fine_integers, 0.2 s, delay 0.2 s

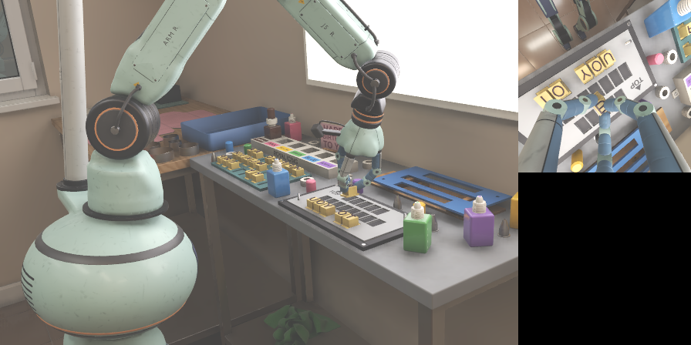R 380 -158 71, -4 36 -93, 89 45 13, 16, tips 0 -20 146, 7 4 142, -17 10 147. Base. Camera -303 -1029 471, 45 84 -31, 86 -50 -9
37998,-15758,7078,-14873,-24766,-4255,1599,0,-2016,14579,686,367,14186,-1728,1014,14692,0,0,0

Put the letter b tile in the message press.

37108,-23945,6494,-15055,-24784,-3935,98,0,-1303,14291,709,413,14155,-958,-100,14209,-4,5,0
